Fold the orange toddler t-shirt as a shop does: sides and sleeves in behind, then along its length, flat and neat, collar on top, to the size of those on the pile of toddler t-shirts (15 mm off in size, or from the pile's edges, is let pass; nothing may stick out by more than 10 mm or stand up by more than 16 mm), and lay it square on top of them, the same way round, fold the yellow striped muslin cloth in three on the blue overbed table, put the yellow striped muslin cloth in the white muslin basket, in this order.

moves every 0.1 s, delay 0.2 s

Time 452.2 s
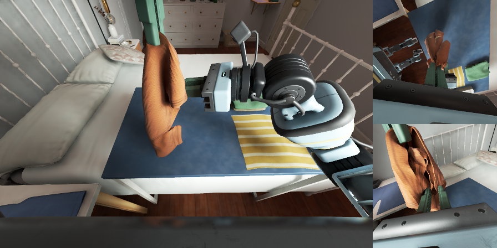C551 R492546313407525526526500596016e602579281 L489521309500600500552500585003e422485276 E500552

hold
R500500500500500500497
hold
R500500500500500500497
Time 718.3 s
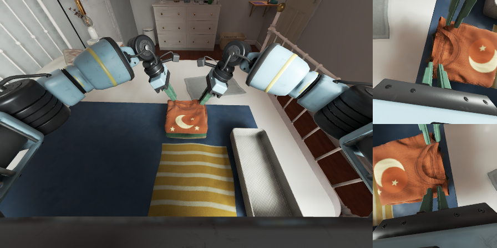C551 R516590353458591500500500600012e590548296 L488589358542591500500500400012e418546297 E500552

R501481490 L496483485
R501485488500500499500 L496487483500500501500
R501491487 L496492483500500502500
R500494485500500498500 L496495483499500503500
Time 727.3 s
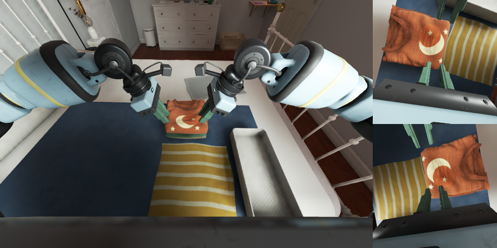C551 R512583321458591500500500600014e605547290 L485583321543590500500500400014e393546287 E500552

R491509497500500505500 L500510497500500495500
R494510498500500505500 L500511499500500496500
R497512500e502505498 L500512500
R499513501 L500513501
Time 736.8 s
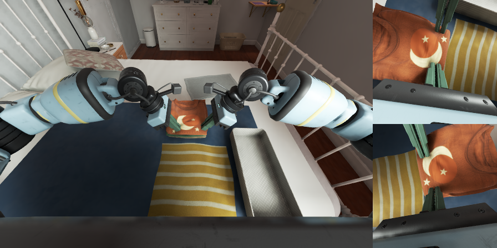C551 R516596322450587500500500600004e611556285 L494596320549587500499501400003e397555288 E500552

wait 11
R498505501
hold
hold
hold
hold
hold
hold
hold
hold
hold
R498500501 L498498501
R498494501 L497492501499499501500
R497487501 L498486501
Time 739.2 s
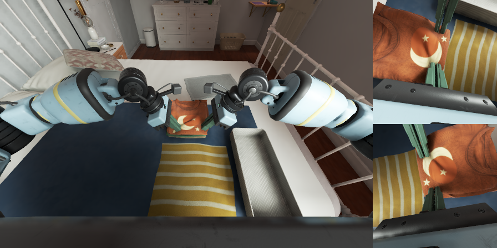C551 R516596322451587500500500600004e611556285 L494595320549587500500501400003e397555288 E500552

R498481501 L498480501
R500478502500500499500 L496477503500500501500
R501477505500500497500 L492478507500500502500
R500478509500500497500 L488480512500500503500
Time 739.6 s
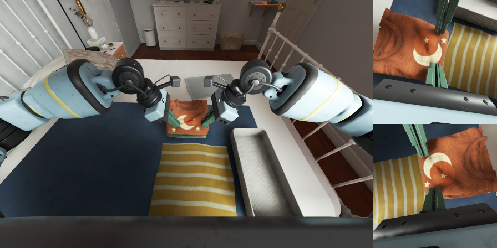C551 R516589322451587500500500600004e610553286 L493588321548587500501500400003e397551288 E500552

R500479513500500497500 L486481514500500503500
R502482515500500497500 L488483515500500503500
R503485515500500497500 L489485516500500503500
R503488516500500497500 L490488517500500503500
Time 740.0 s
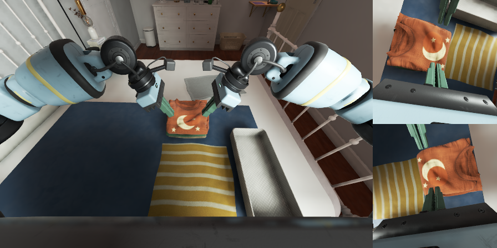C551 R516580327456590500500500600004e606547290 L488579326544590500501500400003e397546289 E500552

R503491516 L491491517
R503493515500500498500 L493493515500500502500
R502495512 L495495512
R501498506 L497498506500500501500
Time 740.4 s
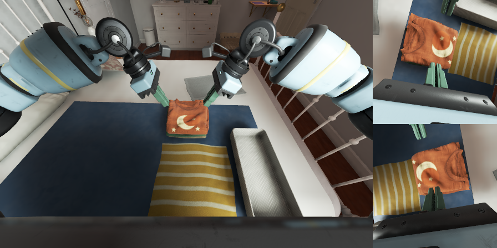C551 R518575334459591500500500600004e602544292 L484575334541591500501500400003e399542290 E500552

R501500502
hold
hold
R498502498500500500516 L502502503500500500521
R496505496 L504505505
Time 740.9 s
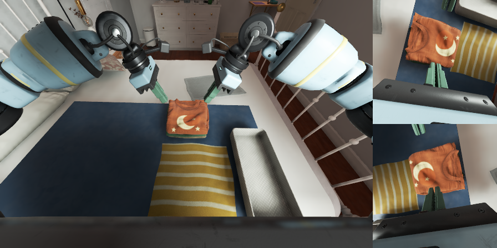C551 R518575336459591500500500600004e601543292 L483574335540591500501500400003e400542291 E500552

R494507494500500501500 L505507506500500499500
R493508493 L506509507
R493510493500500501500 L506510507500500498500
R494512493500500501500 L506512508
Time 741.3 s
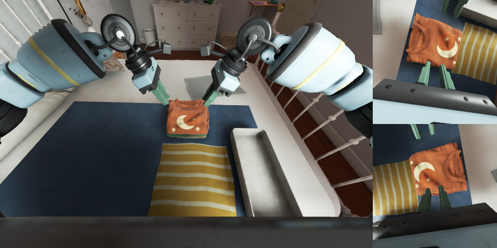C551 R516577334459591500500500600020e601545292 L484576337541591500501500400024e402543292 E500552

R494513494500500502500 L505513508500500498500
R495514494500500502500 L505514506
R496515495500500502500e503506498 L504515504500500499500
R497515497 L503515503501500498500
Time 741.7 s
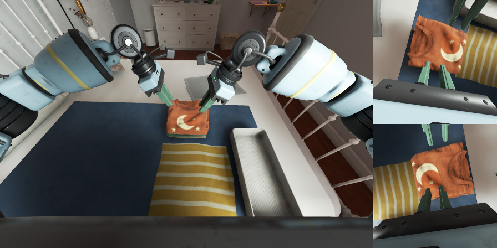C551 R513582331457590500500500600020e602549292 L487582341544590500500499400024e404547293 E500552

R498514499 L501516502e497505498
R499515500 L500515501
R500514500500500501500 L500513500
R501513500 L500513500
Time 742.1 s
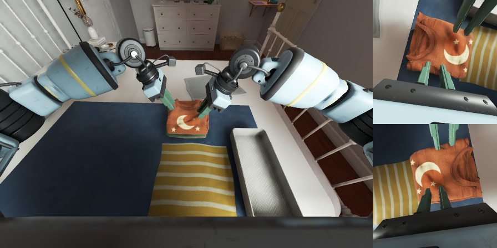C551 R512588330455590500500500600020e602551291 L488589342545589500500500400024e404549292 E500552

R501511500 L500511500
R500509500 L500509500
L500505500
hold
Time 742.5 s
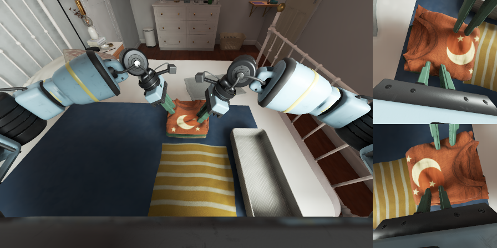C551 R512594330455589500500500600020e603554290 L488594342545589500500500400024e404552292 E500552

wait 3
R500502500 L500501500
R500503500 L500502500
R500504500 L500503500
R500504501
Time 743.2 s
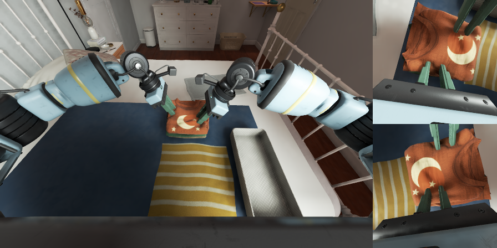C551 R512595330455589500500500600020e603554290 L488595342545589500500500400024e404552292 E500552

R500504501 L500502500
R500503500 L500502500
R500503500 L500503500
hold
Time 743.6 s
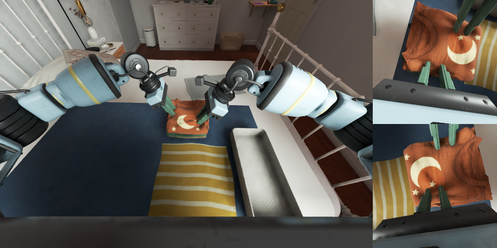C551 R512596330455589500500500600020e603555290 L488595342545589500500500400024e404552292 E500552

R500504500
L500502500
hold
hold
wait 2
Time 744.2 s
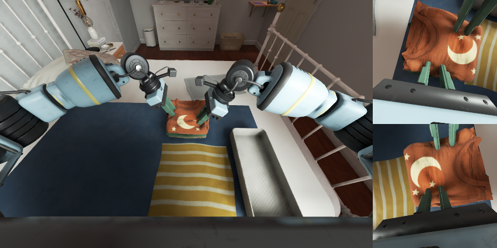C551 R512596330454589500500500600020e603555290 L488596342545589500500500400024e404553292 E500552

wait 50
R500497502500500499536 L500498501
R500491502 L500493501
R499486501500500500500 L500489501
R499482500 L500486500
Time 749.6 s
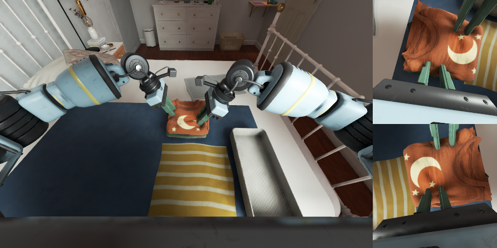C551 R512594330455589500500500600027e603554291 L488595341545589500500500400024e404552292 E500552

R502481501500500498500 L500484500
R505483503500500495500 L499483500
R510484507500500493500 L495483499
R515486510500500492500 L489482499
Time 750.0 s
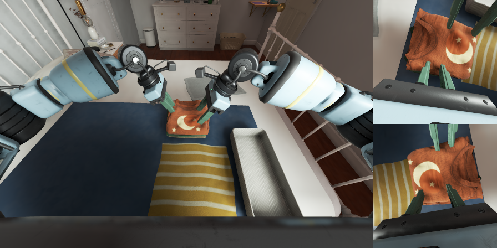C551 R513587331457590500500500600055e601549292 L488589342545589500500500400024e404549292 E500552

R518489512500500492500 L485482498
R517493512500500492500 L483484497
R515497512499501490500 L482488496499501500500
R513499512499502489500 L482490497
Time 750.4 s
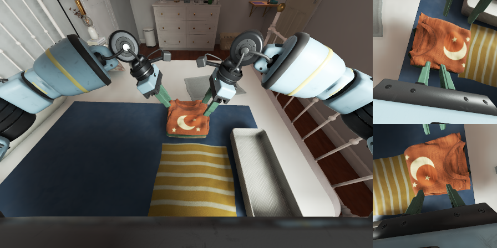C551 R520582335468595500500500600055e600544293 L483581341545589500501500400024e400546290 E500552

R512501512500502489500 L483492496
R511501511500502489500 L483493496
R510503510500502490500 L484495495
R508503510500502492500 L486497496
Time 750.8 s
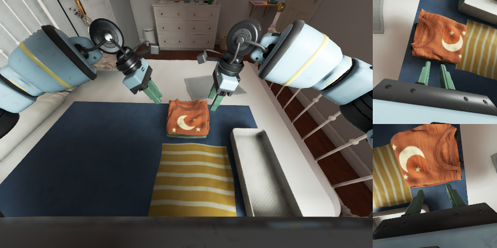C551 R525581340483599500502500600055e595539295 L475577339545589500500500400024e395544287 E500552

R507503508500501493500 L488498497
R505503506500501494500 L491499497
R503502503 L494499498
hold
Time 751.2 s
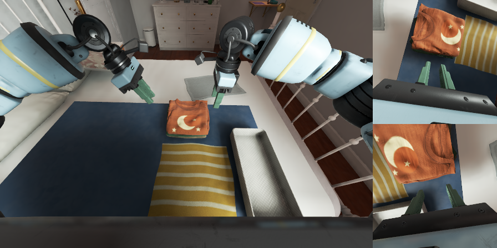C551 R529583344495600500505500600055e591538296 L469575338545589499500499400024e391544285 E500552

hold
hold
R500500500500500500514 L504501496500500500493
L507501491500500501500
